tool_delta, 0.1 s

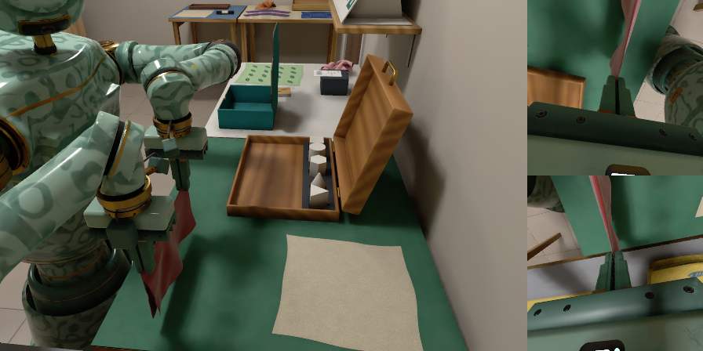R -189 429 389, 0 100 0, 100 0 -7, 2. L -171 429 605, -1 100 -1, -100 -1 8, 2. Base. Camera 1360, -1 56 83, 100 1 0

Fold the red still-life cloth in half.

R500499496501500500498 L499501496500500500499 B500500500
